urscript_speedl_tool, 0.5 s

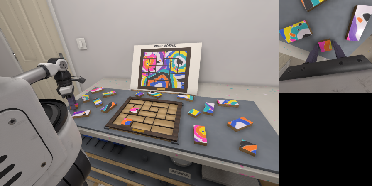R -396 355 590, 0 100 -1, 35 -1 -94, 48. Base. Camera 389, -4 47 88, 100 9 0

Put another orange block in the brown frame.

speedl(in_tool([0.000, 0.000, 0.001, 0.00, 0.00, 0.00]), a=5)
rq_move(181)
set_base([0.000, 0.000, 0.000])
